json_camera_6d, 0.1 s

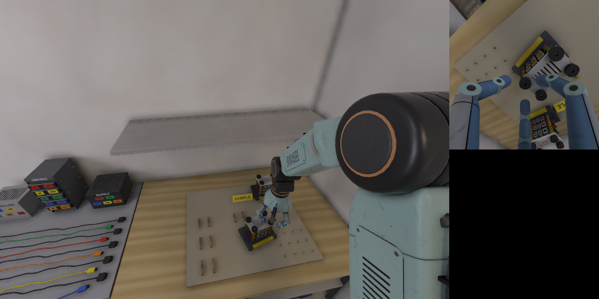R 182 262 670, 0 82 57, -58 -47 67, 46, tips 0 -32 146, 27 14 146, -26 17 146. Base. Camera 734, 0 -82 -57
{"arm": {"position": [0.182, 0.262, 0.670], "rotation": [-0.814, 0.331, -0.478, -0.581, -0.468, 0.665], "gripper": 0.046, "thumb": [0.000, -0.032, 0.146], "index": [0.027, 0.014, 0.146], "middle": [-0.026, 0.017, 0.146]}, "base": [0.000, 0.000, 0.000]}

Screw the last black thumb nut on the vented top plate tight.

{"arm": {"position": [0.183, 0.246, 0.627], "rotation": [-0.813, 0.330, -0.479, -0.582, -0.468, 0.666], "gripper": 0.053, "thumb": [0.000, -0.035, 0.146], "index": [0.030, 0.017, 0.146], "middle": [-0.030, 0.018, 0.146]}, "base": [0.000, 0.000, 0.000]}
